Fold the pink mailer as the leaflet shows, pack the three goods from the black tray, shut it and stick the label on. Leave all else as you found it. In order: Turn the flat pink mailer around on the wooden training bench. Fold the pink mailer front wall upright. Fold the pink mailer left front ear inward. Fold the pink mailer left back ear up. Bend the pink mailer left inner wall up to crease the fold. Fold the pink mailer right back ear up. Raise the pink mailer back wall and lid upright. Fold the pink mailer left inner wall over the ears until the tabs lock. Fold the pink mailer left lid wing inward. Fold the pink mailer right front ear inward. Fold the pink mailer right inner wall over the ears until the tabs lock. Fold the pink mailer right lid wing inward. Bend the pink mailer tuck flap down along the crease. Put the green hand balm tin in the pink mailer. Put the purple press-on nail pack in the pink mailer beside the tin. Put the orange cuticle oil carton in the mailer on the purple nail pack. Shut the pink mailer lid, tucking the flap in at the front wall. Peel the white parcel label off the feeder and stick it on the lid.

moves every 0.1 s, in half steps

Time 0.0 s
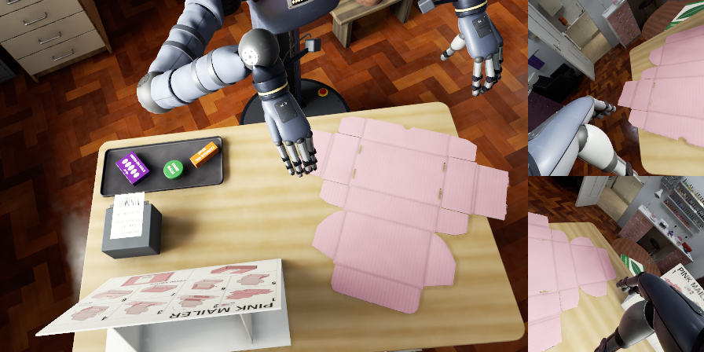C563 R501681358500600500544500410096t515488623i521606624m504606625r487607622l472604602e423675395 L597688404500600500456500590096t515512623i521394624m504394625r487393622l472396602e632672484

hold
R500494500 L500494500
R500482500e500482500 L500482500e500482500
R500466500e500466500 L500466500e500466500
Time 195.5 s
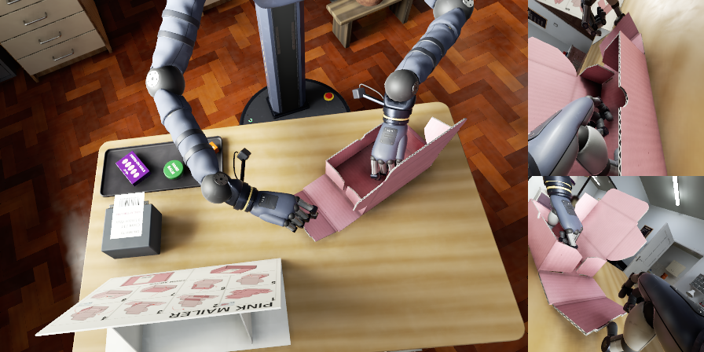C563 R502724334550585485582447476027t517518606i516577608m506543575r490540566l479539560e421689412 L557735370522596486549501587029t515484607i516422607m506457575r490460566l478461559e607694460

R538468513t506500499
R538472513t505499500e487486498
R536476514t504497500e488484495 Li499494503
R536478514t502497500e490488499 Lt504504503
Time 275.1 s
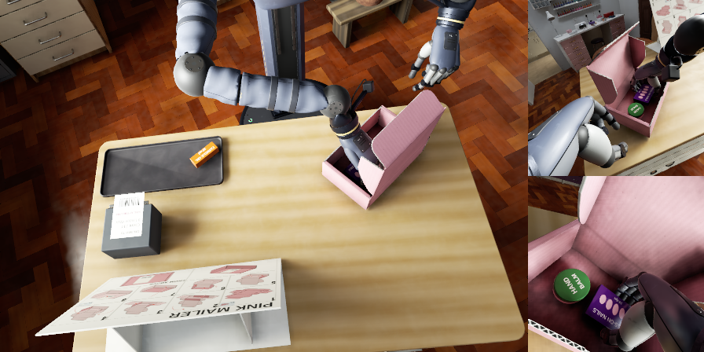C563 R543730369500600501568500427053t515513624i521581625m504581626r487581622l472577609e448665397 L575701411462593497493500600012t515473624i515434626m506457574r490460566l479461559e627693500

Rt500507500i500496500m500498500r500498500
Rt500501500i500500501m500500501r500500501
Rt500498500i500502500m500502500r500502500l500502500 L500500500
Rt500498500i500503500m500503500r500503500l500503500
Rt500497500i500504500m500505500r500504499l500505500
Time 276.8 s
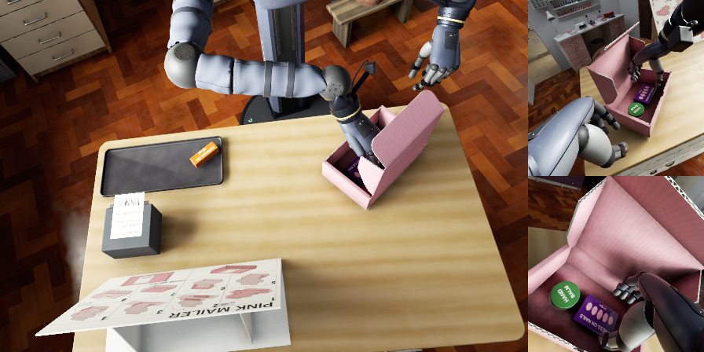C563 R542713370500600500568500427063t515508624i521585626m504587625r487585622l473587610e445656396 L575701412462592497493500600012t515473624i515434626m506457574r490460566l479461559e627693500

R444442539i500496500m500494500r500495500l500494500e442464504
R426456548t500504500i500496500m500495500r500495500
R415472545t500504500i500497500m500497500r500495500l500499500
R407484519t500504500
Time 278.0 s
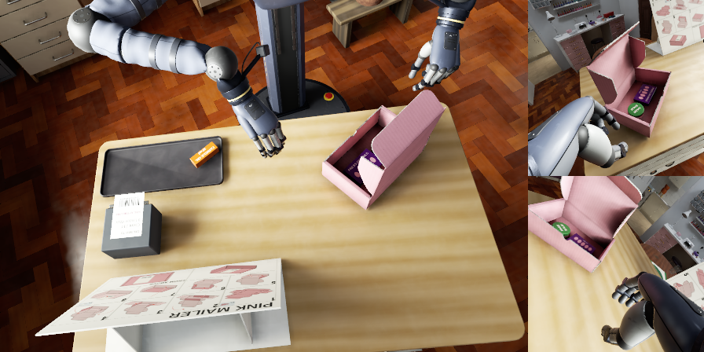C563 R481705379500600500567500426046t515516624i521578625m504578625r488578622l473581610e390650421 L575701412462592497493500600012t515473624i515434626m506457574r490460566l479461559e627693500

R400508512
R399508513501502502500
R399506513
R400506514500502500500
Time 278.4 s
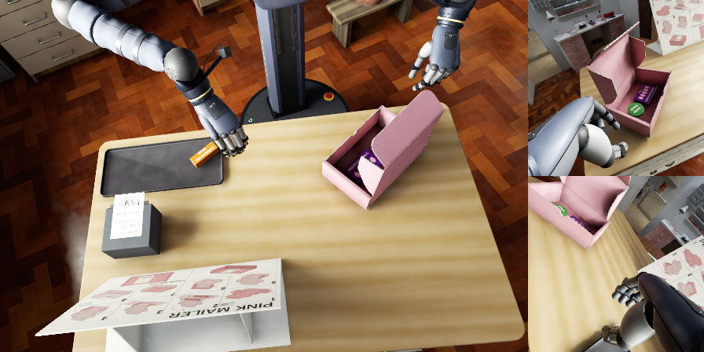C563 R459706382500600500566500425047t515516624i521578625m504578625r488578622l473581610e377650441 L575701412462592497493500600012t515473624i515434626m506457574r490460566l479461559e627693500

R400508514
R399508513502502499500
R407506510
R443504505501502502500
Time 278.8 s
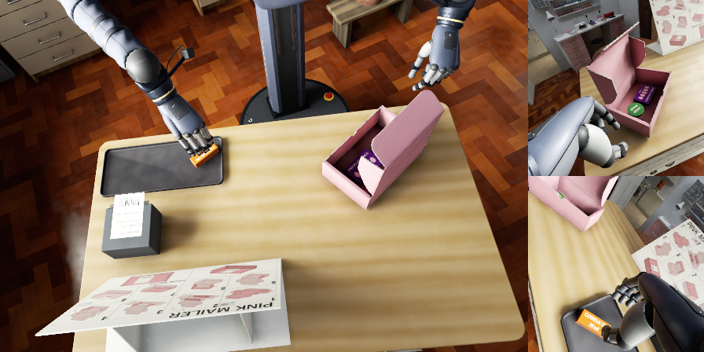C563 R438708384500600500565500424047t515516624i521578625m504578625r488578622l473581610e370649460 L575701412462593497493500600012t515473624i515434626m506457574r490460566l479461559e627693500

R482500501
hold
hold
hold
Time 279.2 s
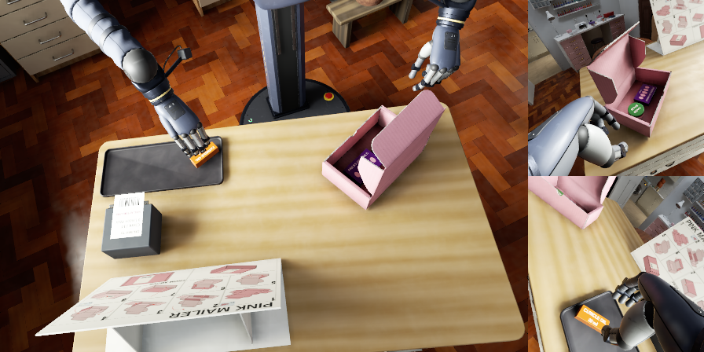C563 R437708384500600500565500424047t515516624i521578625m504578625r488578622l473581610e369648462 L575701412462593497493500600012t515473624i515434626m506457574r490460566l479461559e627693500

hold
R498536501
R497570502
R497584502
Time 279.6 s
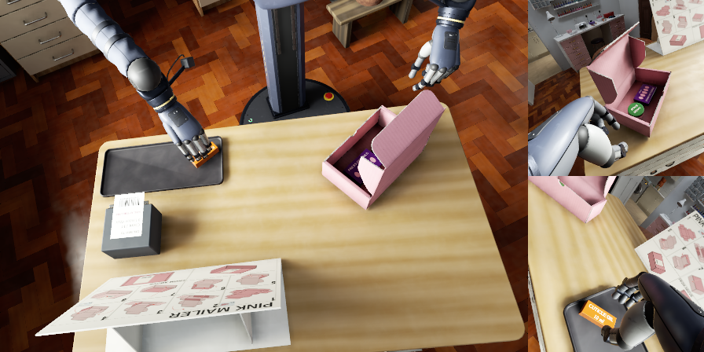C563 R437718385500600500565501424047t515516624i521578625m504578625r488578622l473581610e370649460 L575701412462593497493500600012t515473624i515434626m506457574r490460566l479461559e627693500

R498580501499500498500
R498558501
R501534502
R501516502
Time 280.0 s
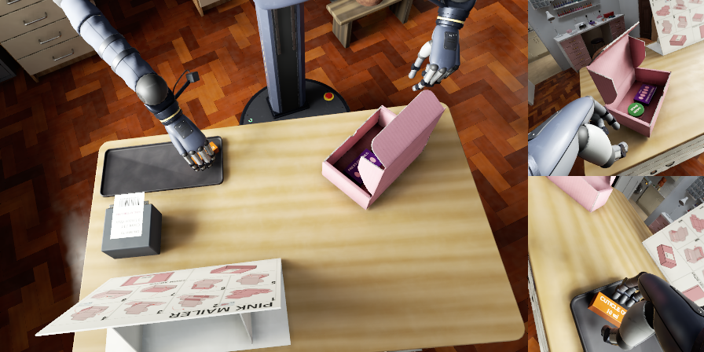C563 R437729385500600500565500424047t515516624i521578625m504578625r488578622l473581610e370649456 L575701412462593497493500600012t515473624i515434626m506457574r490460566l479461559e627693500

hold
hold
Rt500504500i500496500m500496500r500495500l500498500
Rt500512500i500488500m500488500r500488500l500490500
Ri500488500m500488500r500488500l500490500
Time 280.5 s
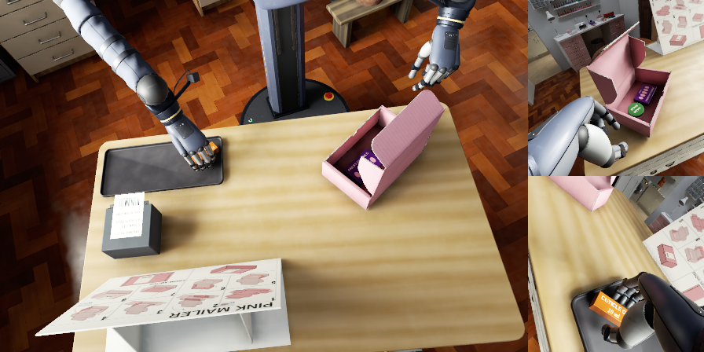C563 R437729385500600500565500424039t515520624i521574626m504574625r488574622l473578610e371650456 L575701412462593497493500600012t515473624i515434626m506457574r490460566l479461559e627693500

Rt500510500i500492500m500493500r500494500l500490500
Rt500502500i500495500m500495500r500495500l500496500
Ri500497499m500499499r500494500l500492500
Rt501509498i500493498m500497499
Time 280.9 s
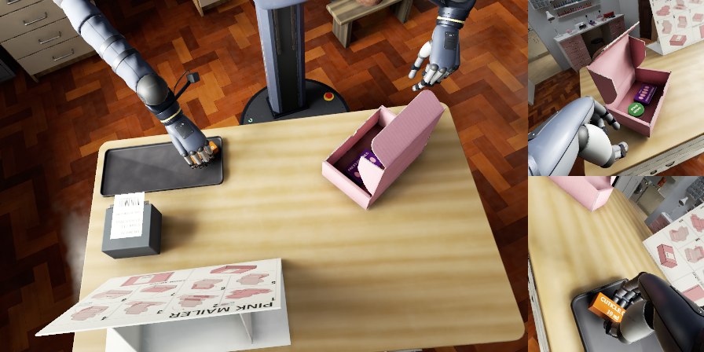C563 R437729385500600500565500424025t515526624i521566626m504566626r488565622l473568610e371650456 L575701412462593497493500600012t515473624i515434626m506457574r490460566l479461559e627693500

Rt501518495i500491497m500496498r500497499
Rt502521493i500491497m500495498r500496499
Rt501521493i500489497m500494498l500498500
Ri499488497r500496499
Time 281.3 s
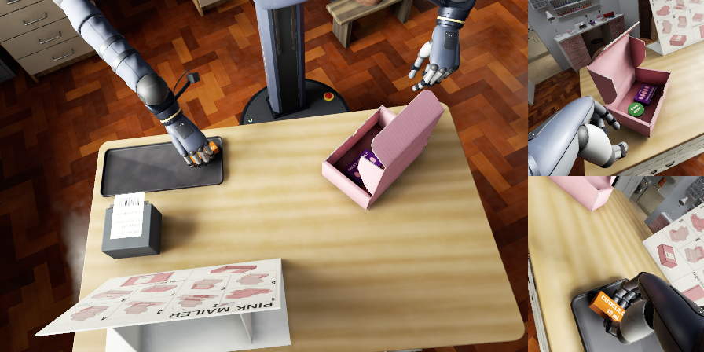C563 R437729385500600500565500424022t517528624i521566625m504565625r487563622l473562610e371650456 L575701412462593497493500600012t515473624i515434626m506457574r490460566l479461559e627693500

Rt500519494
Ri499487496r501496498
Rt499519494
hold
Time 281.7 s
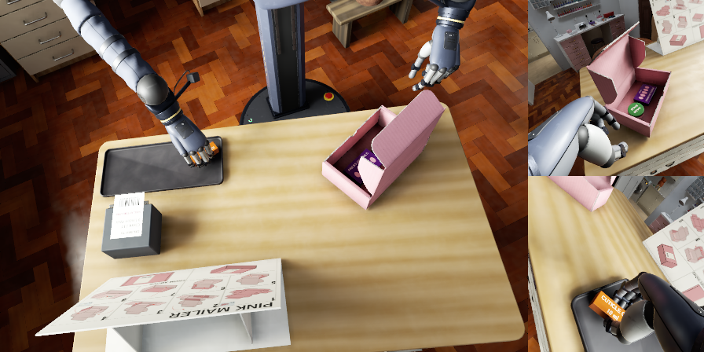C563 R437729385500600500565500424022t517528624i520565625m503564625r488562622l473561610e371650456 L575701412462593497493500600012t515473624i515434626m506457574r490460566l479461559e627693500

R500498500r500498499
R499486498
R500466500
R507438500e494500517
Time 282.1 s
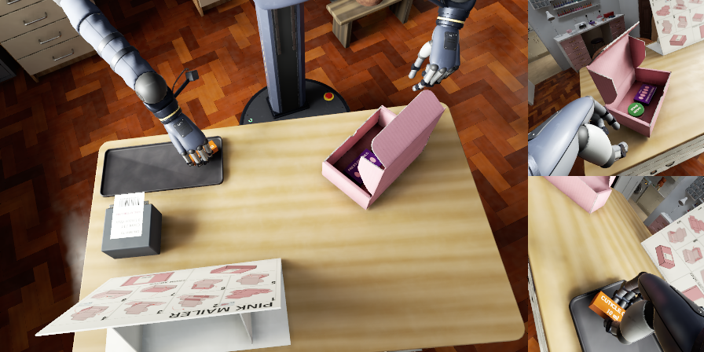C563 R437726385500600500565500424021t516528624i520565625m503564625r487563622l473561610e370649458 L575701411462593497493500600012t515473624i515434626m506457574r490460566l479461559e627693500

R516414500e495502515
R537408497
R559420494
R581454492500498500500
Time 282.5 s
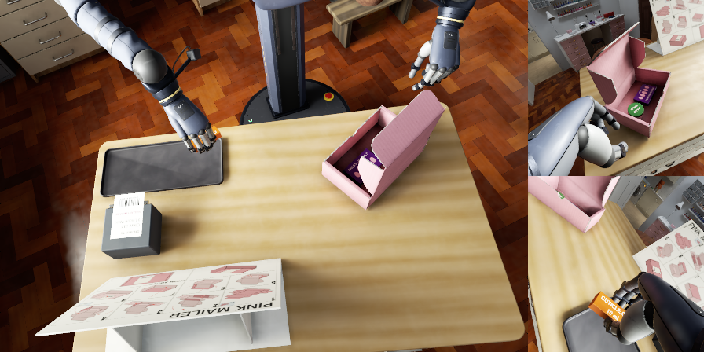C563 R444707384500600500565499424021t516528624i520565625m503564625r487563622l473561610e370649456 L575701412462593497493500600012t515473624i515434626m506457574r490460566l479461559e628694500

R594482491e528500417
R602496492501498502500e538496406 Le500494504
R603498491500498500500t498519494e548496403
R604496493
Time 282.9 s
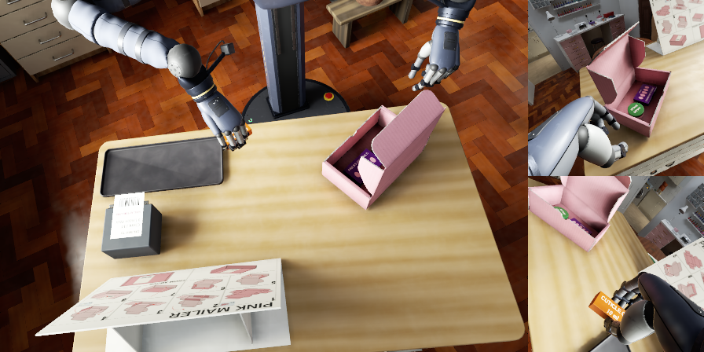C563 R466705382500600500566500425021t516528624i520565625m503564625r487563622l473561610e379649437 L575701412462593497493500600012t515473624i515434626m506457574r490460566l479461559e628693500

R604496493500498500500
R603498491
R602498492
R602496492499498498500e581494425
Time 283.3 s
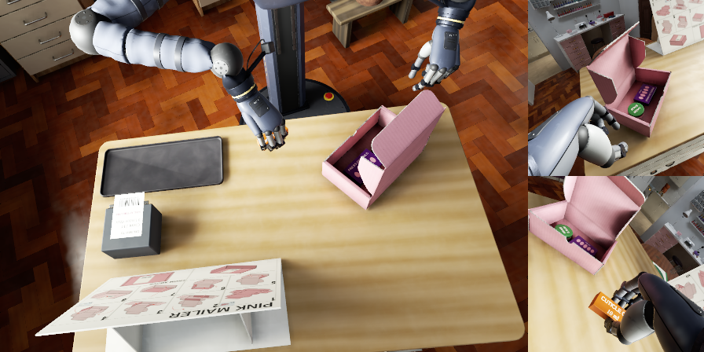C563 R489705380500600500567500426022t515528624i520565625m503564625r487563622l473561610e394650418 L575701412462593497493500600012t515473624i515434626m506457574r490460566l479461559e628693500

R603496494
R604496493497498499500
R595498493498498501500
R558498496500498500500
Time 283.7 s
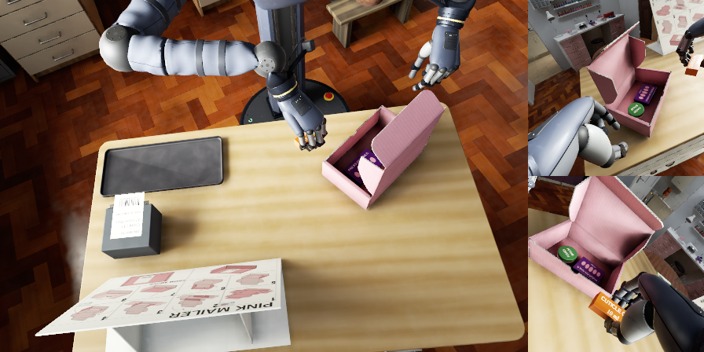C563 R511704378500600500568500427022t515528624i520565625m503564625r487563622l473561610e414650404 L575701412462593497493500600012t515473624i515434626m506457574r490460566l479461559e628693500

R518498499
hold
hold
hold
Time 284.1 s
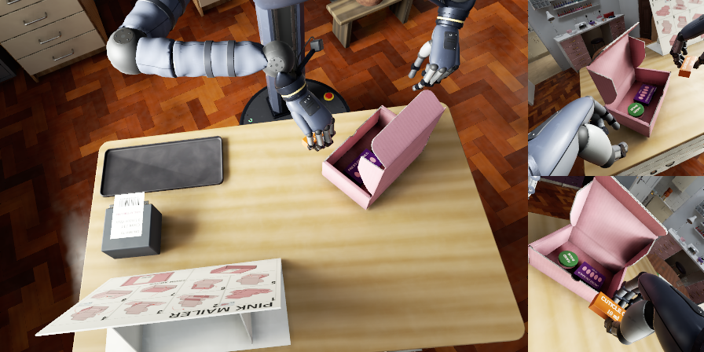C563 R513704378500600500568500427022t515528624i520565625m503564625r487563622l473561610e416650403 L575701412462593497493500600012t515473624i515434626m506457574r490460566l479461559e628693500

hold
hold
R500500500
hold
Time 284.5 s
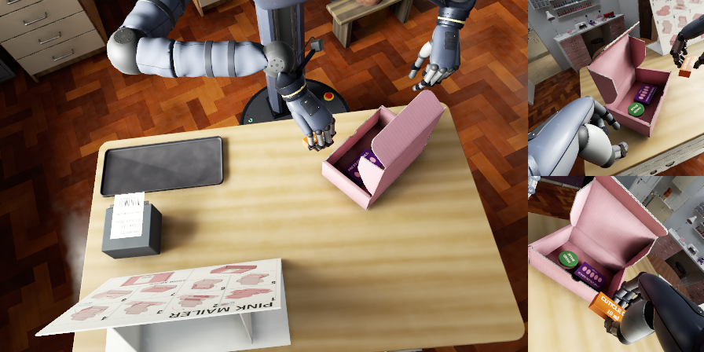C563 R514704378500600500568500427022t515528624i520565625m503564625r487563622l473561610e416650403 L575701412462593497493500600012t515473624i515434626m506457574r490460566l479461559e628693500

hold
hold
R544506500
R584512497
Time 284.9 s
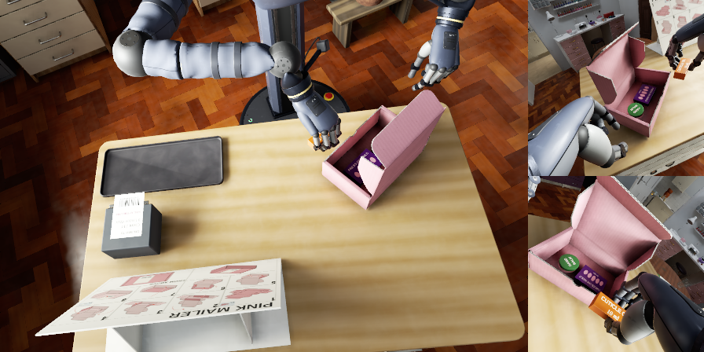C563 R520705378500600500569500427022t515528624i520565625m503564625r487563622l473561610e419650402 L575701412462593497493500600012t515473624i515434626m506457574r490460566l479461559e628693500

R601516490e596508470
R595518480e595504477
R580526467
R563536457
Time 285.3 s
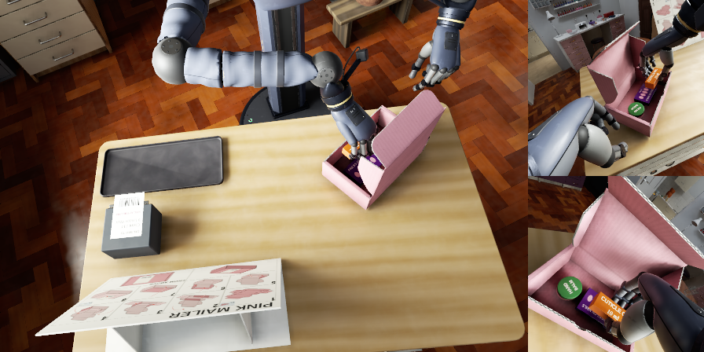C563 R539710373499600500569501427022t515528624i520565625m503564625r487563622l473561610e440653396 L576701412462593497493500600012t515473624i515434626m506457574r490460566l479461559e628694500

R539562463
R517582481
R504570495e509532504
R499540498e502518503
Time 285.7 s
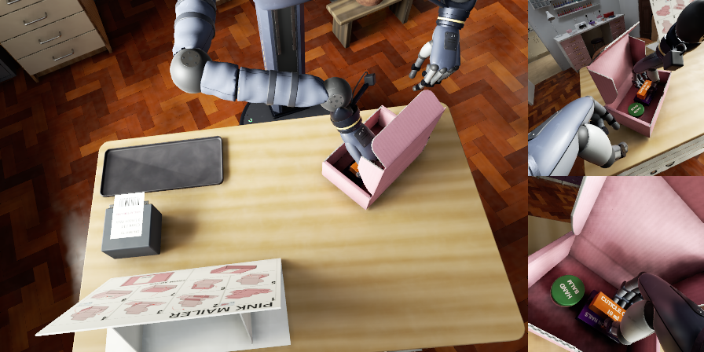C563 R543724369500600500569500427022t515528624i520565625m503564625r487563622l473561610e447660396 L575701411462593497493500600012t515473624i515434626m506457574r490460566l479461559e628693500

R498516501e501510502
Rt498515496i500491498m501496499r500498500
R500500500t499505499i500497500m500498500r500499500
Rt500499500i500501500m500501500r500501500l500501500
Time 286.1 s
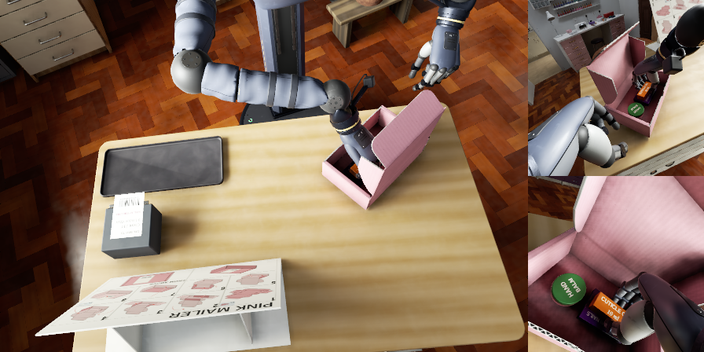C563 R543725369500600500568500427024t515526624i520565626m504565625r487564622l473561610e447662397 L575701412462593497493500600012t515473624i515434626m506457574r490460566l479461559e628693500

Rt500498500i500502500m500502500r500502500l500503500
Rt500497500i500504500m500504500r500504500l500504500
Rt500496500i500504500m500504500r500505500l500505500
Ri500504500m500504500r500506499l501509500
Rt500498500m500503500l500509500
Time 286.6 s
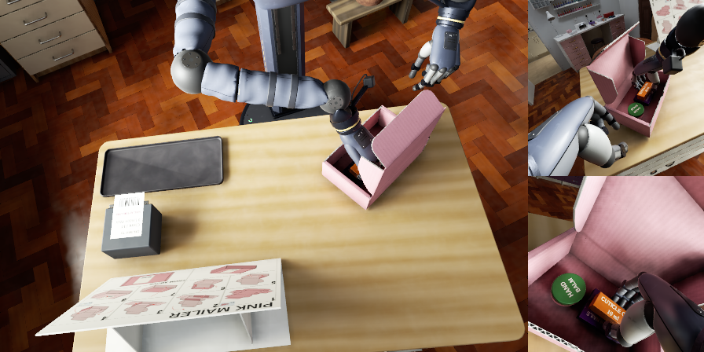C563 R543725369500600500568500427032t515523624i520570626m504569625r487569622l473567610e447662397 L575701412462593497493500600012t515473624i515434626m506457574r490460566l479461559e628693500

hold
hold
hold
hold
R500476500
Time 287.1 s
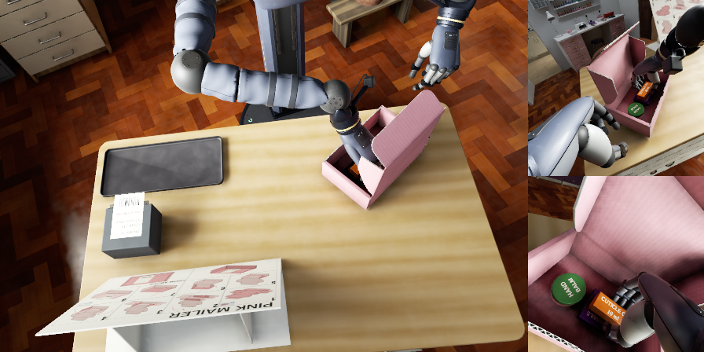C563 R543726369500600500569500427034t515522624i520571626m504571625r487572621l473574610e447662397 L575701412462593497493500600012t515473624i515434626m506457574r490460566l479461559e628693500

R498452501
R498442501
R495442507t500497500i501504500m500504500r500504500l500504500
R478438529499500498500t500491500i501509500m500509500r500509500l500509500e469462499
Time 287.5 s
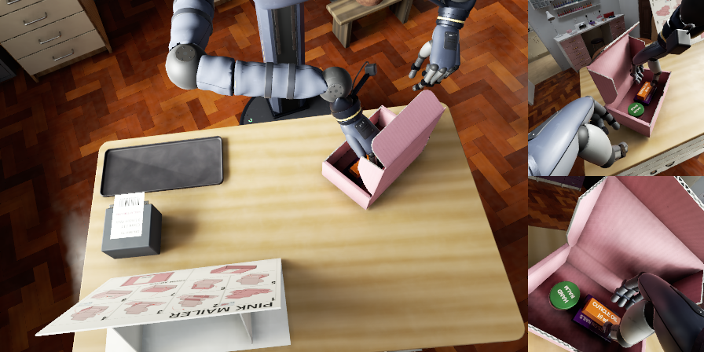C563 R542714369500600500568500427035t515522624i521572626m504572625r487572621l472574610e445656396 L575701412462593497493500600012t515473624i515434626m506457574r490460566l479461559e628693500

R461432553498500497500
R458426566494500494500t500494500
R462428566492500493500
R477456541
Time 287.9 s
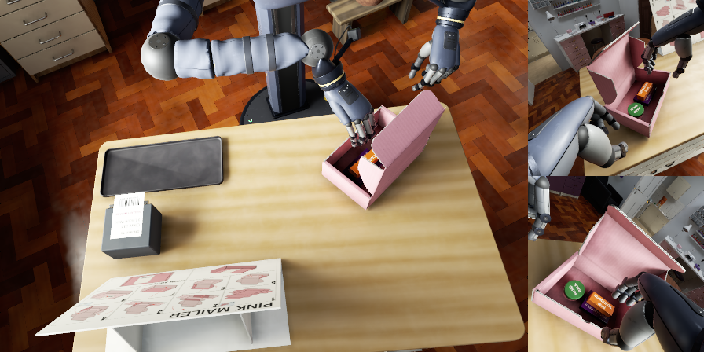C563 R534699382504600495568493427051t515514624i521580626m504580625r487580621l472582610e434649397 L575701412462593497493500600012t515473624i515434626m506457574r490460566l479461559e628693500

hold
hold
R502502499
R499494503499500498500 L497500499500498500500
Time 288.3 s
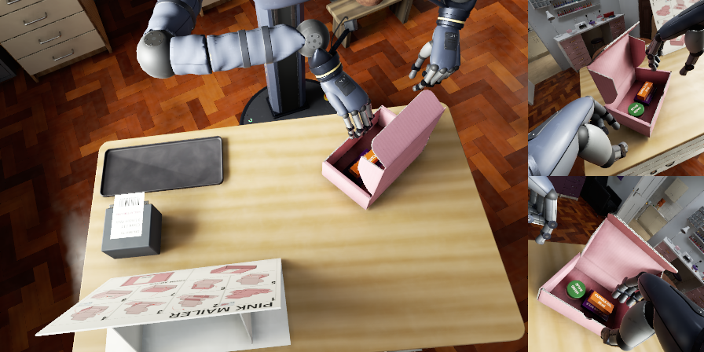C563 R534697383504600495568493427052t515513624i521580626m504580625r487580621l472583610e433648397 L575701411462593498493500600012t515473624i515434626m506457574r490460566l479461559e628693500

R501466506497500495500 L494504497495482507500
R503436510494500494500e497468502 L491508492493466516500
R505424513492500493500e499460503 L489512488490460519500
R509424511492500493500e499462503 L489512488490458519500
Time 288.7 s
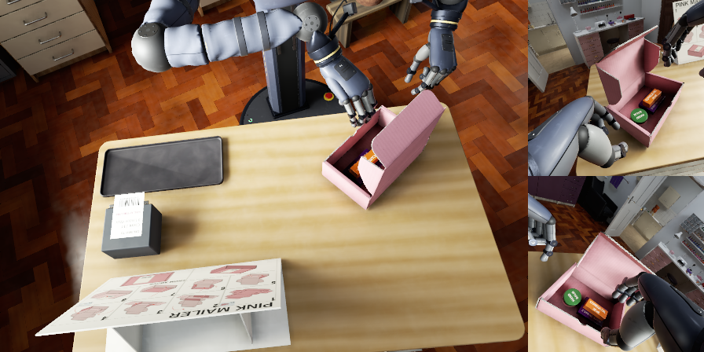C563 R534686385509599491568487428052t515513624i521580626m504580625r487580621l472583610e433642398 L573702409455588485473503596012t515473624i515434626m506457574r490460566l479461559e624698503

R514426504493500492500 L489512488490458519500
R522430494494500494500 L486512487490460519500
R530436485495500496500 L486514487493460520500
R539442475495500496500 L485516486492460518500
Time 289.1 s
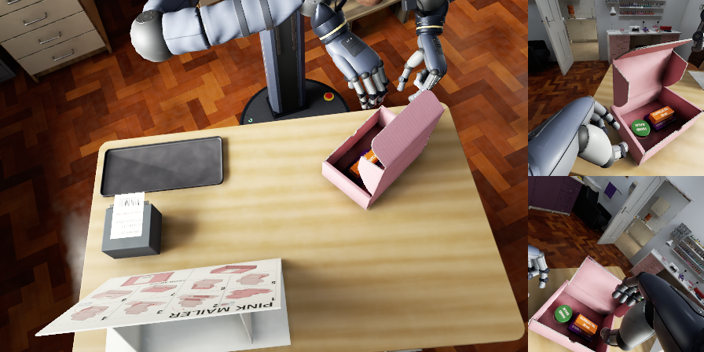C563 R539670384513598486567481428052t515513624i521580626m504580625r487580621l472583610e436636398 L570705406450579464444502583012t515473624i515434626m506457574r490460566l479461559e616708505

R545460462 L475530477494470513500
R551482452e546490496 L468544472497484506500
R552496447e549494497 L476542479499494503500
R555500443 L492532491
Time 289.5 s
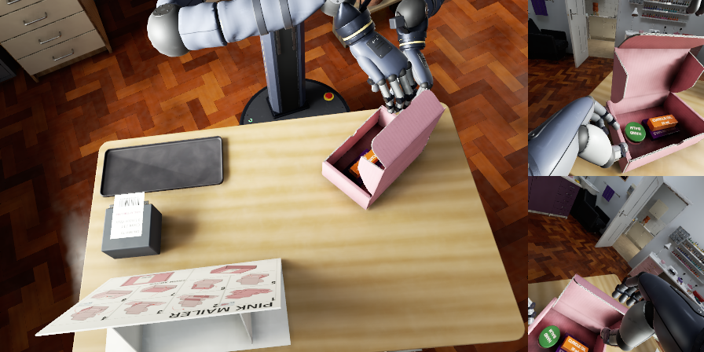C563 R550665374514598485567480429052t515513624i521580626m504580625r487580621l472583610e446633397 L565712400451575455432500573012t515473624i515434626m506457574r490460566l479461559e605717503

R556502445 L499526498
R551506449 L500522500
R536522463500500500500 L498522501
R520542475504500502500
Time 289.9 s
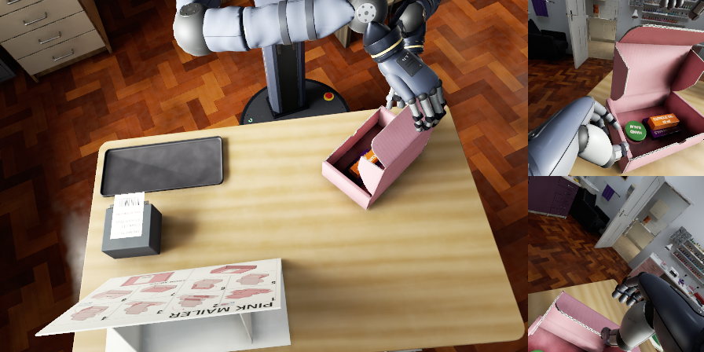C563 R560666364514598486567480429052t515513624i521580626m504580625r487581621l472583610e457635397 L565714400451573453432502573012t517472624i516434625m506457574r490460566l479461559e604717505

R508552486507500505500 Lt497501500
R501550495509500508500
R497552499510500510500e513512499 Lt496501501
R497552502510500510500e507508500 Lt495501501
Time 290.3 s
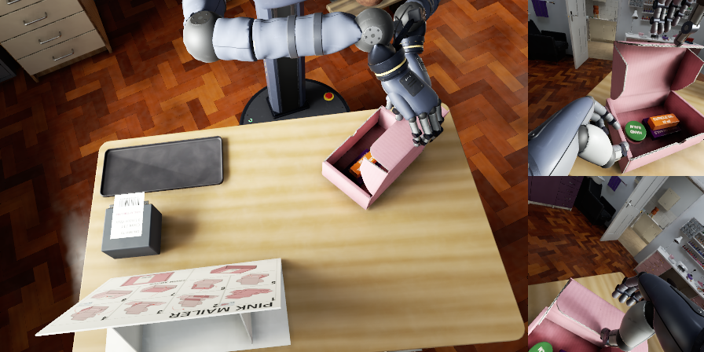C563 R561677364508599493568489427053t515512624i521580626m504580625r487581621l472583610e461639397 L565715400451574453432502573012t517472624i516434625m506457574r490460566l479461559e604717506

R498552501507500508500t500502500e504514500 Li498500500
R499550498505500504500t500506500i500495500m500496500r500496500l500498500e503524498 Lt494502500
R498534497m501500500r500495500l500492500
R497516499i500495500l500496500 Lt494503500
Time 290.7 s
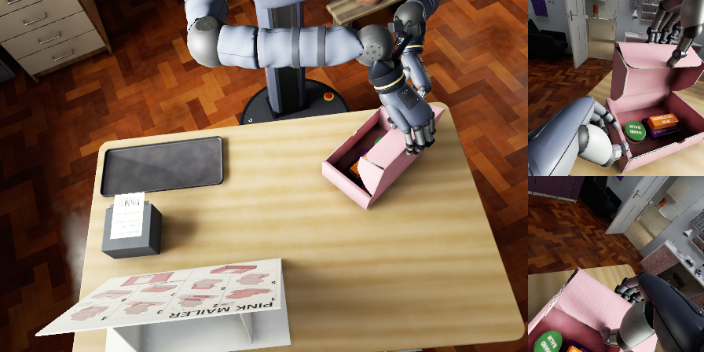C563 R560686365504600497568495427048t515515624i521577626m504578625r487578621l472580610e461643397 L565714400451573453432502574011t517472624i515434626m506457574r490460566l479461559e604717506

R496508500t500505500i500499500r500495500l500497499 Lt494503500
R496506500499502498500r500501500l500497500 Lt493503500
R497506502 Li498500499
R497508502t500505500l500499500
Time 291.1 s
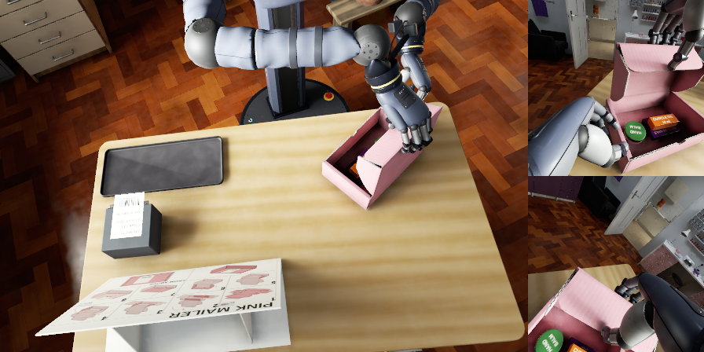C563 R559686366505600496568494427048t515515624i522576626m504580625r487577621l472576609e460643396 L565714400451573453432502573012t517472624i515434625m506457574r490460566l479461559e604717506

R497508502499500498500t500506500 Lt492503500
R497506499 Lt494502500i499500500
R499504498t501506500 Lt497496499i501505499m500500499r500500499l500500499
Rt501505499i499496499m500499500 Lt498489497i502511497m500500497r500500497l501500498
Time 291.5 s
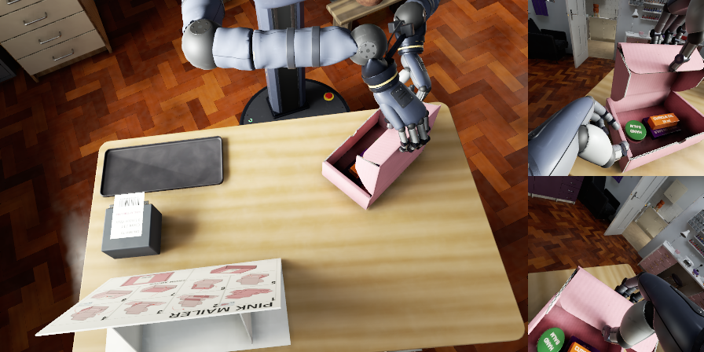C563 R558687367505600495568493427047t514517625i522577626m504580625r487578621l472577609e459644396 L565715401451574453432501573011t518472624i515434625m506457574r490460566l479461559e604717506

Rt501508499i499494499m500498500 Lt499484495i503516495l501500497
R500504496500500500500 Lm500500497r500500497
Lt495508502i498490503m500500502r500500502l500500502
Ri500495500m500498500 Lt493516505r500500502
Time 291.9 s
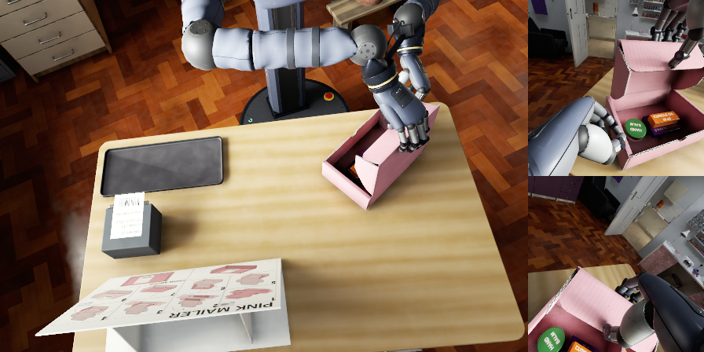C563 R558687366505600495568493427042t515519624i521575625m504578625r487578621l472576609e458644396 L565716401451574454432501573000t520460620i517447621m506457571r490460563l479461557e604717506

Rt500507499i500495500 Lt492519505i497486504
R497506502 Lt492519504i498487504m500500502r500500502
R485512514i500494499m500499500 Lt490518503i498488503
R475520524501500502500 Lt489518503i498488503m500500501
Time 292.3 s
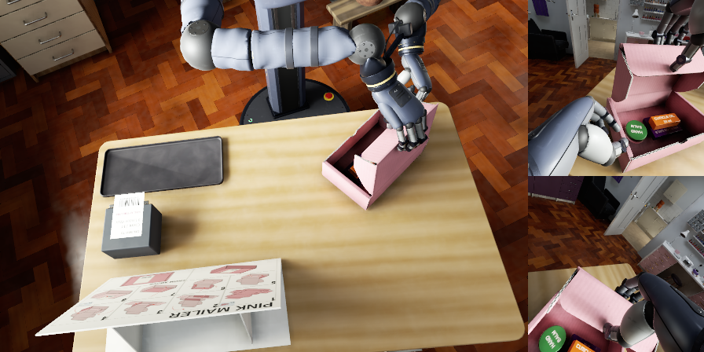C563 R557688368505600495568493427040t514521624i521575626m505577625r487578621l472576609e457644396 L565715400451574453432501573006t519468624i516438625m506457574r490460566l479461559e604717506

R470528529507500508500 Lt489517502i498489502
R471532526506500506500 Lt489516501i499490501
R475532524493500492500e462512499 Lt488516500i499491501
R476532523481500483500 Lt487515500
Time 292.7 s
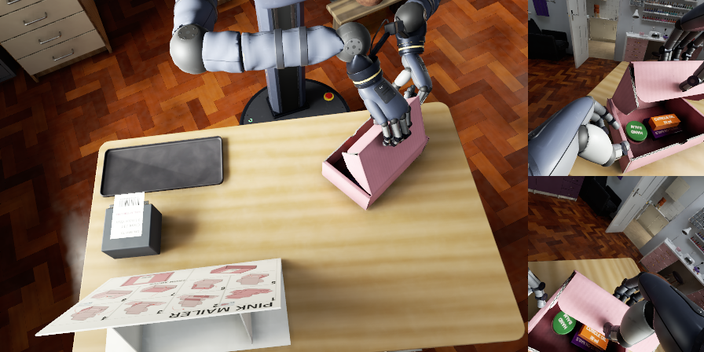C563 R551692374506600494568492427039t514521624i521573625m505576625r487578621l472576609e450646396 L566715400451573453432501573013t519472625i515432626m506457575r490460566l479461559e604717506

R475532521476500479500 Lt486515500i499494501
R477534520477500476500
R481536518477500476500 Lt486513500i499495501
R482538517477500476500 Li499497500
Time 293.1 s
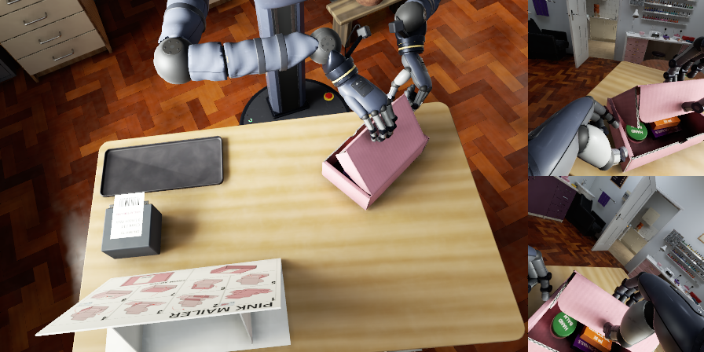C563 R547698379523594476564467431039t514521624i521574625m505576625r487578621l472576609e440655397 L566715401451574453432501573020t511478625i515430626m506457575r490460566l479461559e604718506

R483540515475498477500 Lt493507500i499498500
R488534511480498482500 Lt496503500
R496520505 Lt508491500i499499500
Lt510489500i499500501
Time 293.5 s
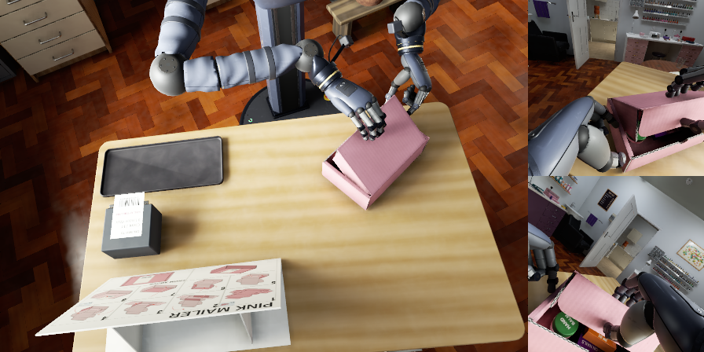C563 R544703381534586463559450437039t514521624i521574625m505576625r487578621l472576609e434666399 L566715401452574453432502573024t507482625i515430626m506457575r490460566l479461559e604718506

Lt508491500
Lt505494499i499501500
R501512497497500495500 L500506500505504501500t505494500
R496524500487500486500e489538513 L510480510506510499500t506494499i499502499
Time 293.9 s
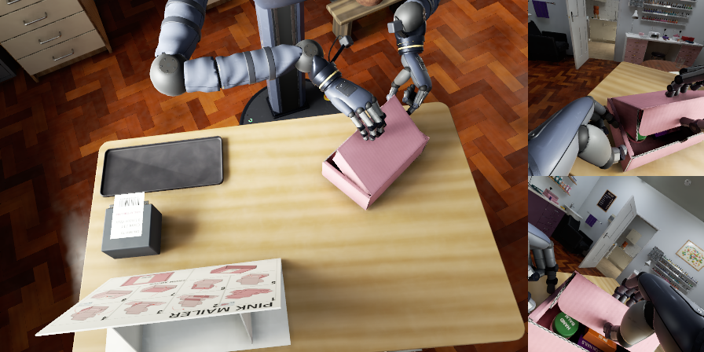C563 R544703381536585462558448437039t514521624i521573625m505576625r487578621l472576609e433667400 L566715401452574454432502574015t513474624i515431626m506457574r490460566l479461559e605717506

R491534508484500484500e482546517 L522462517507520496500i499503500
R487534514488500491500 L530464524508532491500t501500500i500502500
R489528513495500496500 L532476528509540488500t499502500
L532480528509544488500
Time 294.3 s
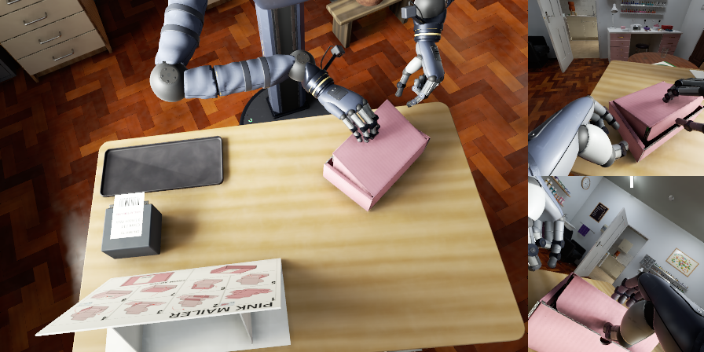C563 R542709383542579455554438442040t514521624i521575626m505576625r487578621l472576609e430675403 L571709406448580469450501587012t517472624i515433626m506457574r490460566l479461560e618706507

R498506501500500500500 L526484522506536490500
R500502500 L513490511502518496500
L504498502502504499500t499500500
hold
